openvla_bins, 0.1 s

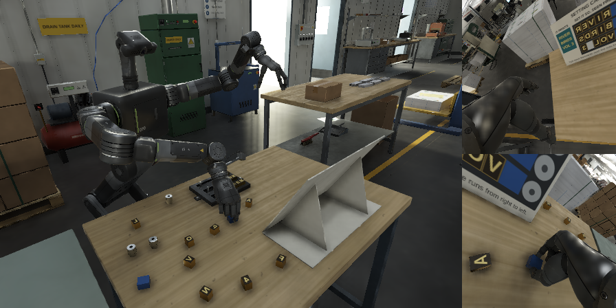R 5 212 941, 3 91 42, 44 37 -82, 11, tips 15 27 124, 15 62 125, 6 43 71, -10 40 63, -21 40 57. L 181 -307 1246, 4 90 42, -88 -17 45, 96, tips 15 12 123, 21 -106 124, 4 -106 125, -13 -107 122, -28 -104 102. Base. Camera 612, -4 -91 -42

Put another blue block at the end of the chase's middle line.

128 123 126 128 128 128 0 128 128 128 128 128 128 128 128 128 128 128 128 128 128 127 128 128 128 128 128 128 255 128 128 128 128 128 128 128 128 128 128 128 128 128 128 128 128 128 128
